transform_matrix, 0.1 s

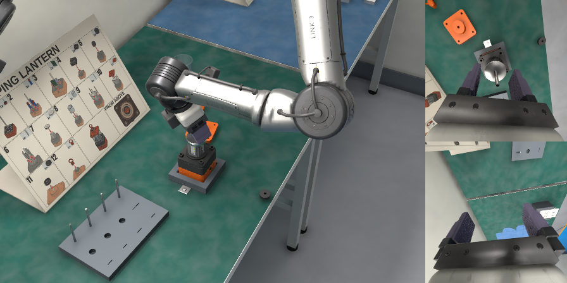R 576 -150 359, 0 0 -100, 0 100 0, 94. L 188 94 156, -30 17 -94, 50 87 0, 56. Base. Camera 1008 584 1046, -63 -34 -70, -47 88 -1
right matrix: -1.000 0.000 0.000 0.576 0.000 1.000 0.000 -0.150 0.000 0.000 -1.000 0.359; gripper: 0.094
left matrix: -0.816 0.498 -0.295 0.188 0.468 0.867 0.169 0.094 0.340 0.000 -0.940 0.156; gripper: 0.056
base: 0.000 0.000 0.000

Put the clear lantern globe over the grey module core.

left matrix: -0.822 0.490 -0.289 0.185 0.460 0.872 0.170 0.091 0.336 0.007 -0.942 0.201; gripper: 0.074
